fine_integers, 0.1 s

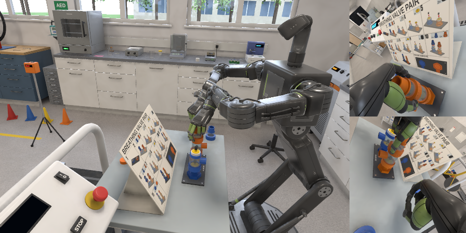R 424 -139 109, 1 0 -100, 77 64 1, 0, tips 18 41 103, 21 52 106, 7 46 60, -10 44 54, -22 43 49. L 454 51 148, 0 2 -100, -75 -66 -1, 59, tips 15 -9 124, 23 -84 126, 6 -83 125, -10 -40 66, -21 -39 60. Base. Camera 648 983 692, -8 -90 -43, -100 8 3
42376,-13946,10926,13291,28364,21,0,1765,4106,10343,2058,5212,10586,662,4566,5994,-995,4383,5444,-2236,4253,4906,45419,5098,14754,-28504,12860,127,5920,1522,-935,12438,2338,-8367,12571,601,-8342,12530,-975,-3999,6598,-2143,-3888,5958,0,0,0

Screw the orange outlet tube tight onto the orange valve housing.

42373,-13923,10928,13290,28365,22,47,1741,3745,10530,1945,5567,10763,662,4466,6394,-995,4282,5644,-2136,4153,5106,45225,5128,14752,-28631,12768,193,5003,1514,-1400,12436,2338,-7967,12571,601,-7842,12530,-979,-4009,6538,-2119,-3916,5923,13,-4,-2
